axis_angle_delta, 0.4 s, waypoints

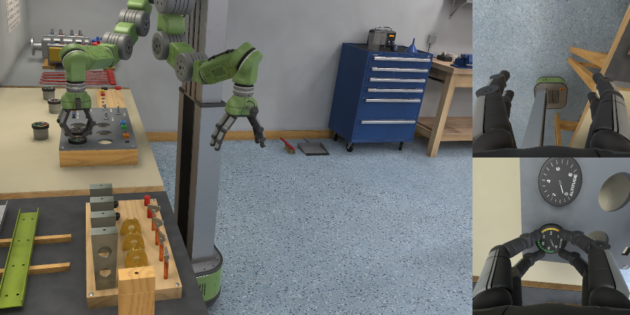R 423 267 94, 0 0 -100, -100 -2 0, 26, tips 19 -22 145, 18 20 144, -18 20 144, -18 -19 144. L 4 633 168, 0 0 -100, 100 -3 0, 126, tips 18 74 147, 18 -74 147, -18 -74 147, -18 74 147. Base. Camera 599 1803 647, -42 -83 -37, -90 42 9

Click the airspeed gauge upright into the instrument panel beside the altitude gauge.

right position: 0.0 0.0 -0.2; gripper: 3.0; thumb: 0.0 -0.2 0.2; index: 0.0 0.4 0.2; middle: 0.0 0.4 0.3; ring: 0.0 -0.5 0.3
left position: 0.0 0.0 0.0; rotation: 0.38 -0.92 0.03 0.1
base: 0.0 0.0 0.0
